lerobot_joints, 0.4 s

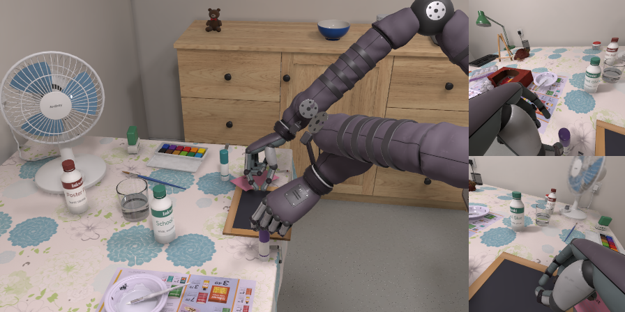R joints 4 43 6 94 -4 5 7, 716 -147 57, 1 43 -90, 100 -4 0, 0, tips 15 31 140, 16 49 141, 7 35 80, -9 33 70, -22 31 62. L joints 26 45 54 101 75 -60 -56, 663 89 129, 30 -32 -90, -73 -69 0, 27, tips 15 -12 140, 15 -72 141, 7 -35 80, -9 -32 70, -22 -32 62. Torso joints 450. Camera 586 896 785, 16 -84 -52, -99 -17 -2
{"right_j1.pos": 3.5, "right_j2.pos": 42.9, "right_j3.pos": 5.6, "right_j4.pos": 93.9, "right_j5.pos": -4.3, "right_j6.pos": 5.4, "right_j7.pos": 7.0, "right_grip.pos": 0, "right_thumb_x.pos": 15.4, "right_thumb_y.pos": 30.6, "right_thumb_z.pos": 139.7, "right_index_x.pos": 15.5, "right_index_y.pos": 48.5, "right_index_z.pos": 141.0, "right_middle_x.pos": 6.8, "right_middle_y.pos": 34.8, "right_middle_z.pos": 79.9, "right_ring_x.pos": -8.9, "right_ring_y.pos": 32.6, "right_ring_z.pos": 70.0, "right_little_x.pos": -22.3, "right_little_y.pos": 31.4, "right_little_z.pos": 62.3, "left_j1.pos": 25.9, "left_j2.pos": 45.1, "left_j3.pos": 53.6, "left_j4.pos": 101.2, "left_j5.pos": 75.0, "left_j6.pos": -59.6, "left_j7.pos": -55.7, "left_grip.pos": 24, "left_thumb_x.pos": 15.0, "left_thumb_y.pos": -11.5, "left_thumb_z.pos": 139.7, "left_index_x.pos": 15.2, "left_index_y.pos": -72.3, "left_index_z.pos": 140.8, "left_middle_x.pos": 6.6, "left_middle_y.pos": -35.0, "left_middle_z.pos": 79.8, "left_ring_x.pos": -8.9, "left_ring_y.pos": -32.3, "left_ring_z.pos": 70.2, "left_little_x.pos": -22.2, "left_little_y.pos": -32.0, "left_little_z.pos": 62.5, "t1.pos": 449.9}

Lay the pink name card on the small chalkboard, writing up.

{"right_j1.pos": 3.4, "right_j2.pos": 42.2, "right_j3.pos": 4.3, "right_j4.pos": 94.1, "right_j5.pos": -3.7, "right_j6.pos": 5.1, "right_j7.pos": 7.8, "right_grip.pos": 29, "right_thumb_x.pos": 15.4, "right_thumb_y.pos": 2.5, "right_thumb_z.pos": 139.8, "right_index_x.pos": 15.5, "right_index_y.pos": 75.7, "right_index_z.pos": 140.9, "right_middle_x.pos": 6.7, "right_middle_y.pos": 35.3, "right_middle_z.pos": 79.5, "right_ring_x.pos": -8.9, "right_ring_y.pos": 32.6, "right_ring_z.pos": 70.1, "right_little_x.pos": -22.3, "right_little_y.pos": 31.2, "right_little_z.pos": 62.2, "left_j1.pos": 25.9, "left_j2.pos": 45.1, "left_j3.pos": 53.6, "left_j4.pos": 101.2, "left_j5.pos": 75.0, "left_j6.pos": -59.6, "left_j7.pos": -55.7, "left_grip.pos": 23, "left_thumb_x.pos": 15.1, "left_thumb_y.pos": -11.6, "left_thumb_z.pos": 139.7, "left_index_x.pos": 15.4, "left_index_y.pos": -72.7, "left_index_z.pos": 140.5, "left_middle_x.pos": 6.6, "left_middle_y.pos": -35.0, "left_middle_z.pos": 79.7, "left_ring_x.pos": -8.9, "left_ring_y.pos": -32.4, "left_ring_z.pos": 70.2, "left_little_x.pos": -22.2, "left_little_y.pos": -32.0, "left_little_z.pos": 62.4, "t1.pos": 449.9}
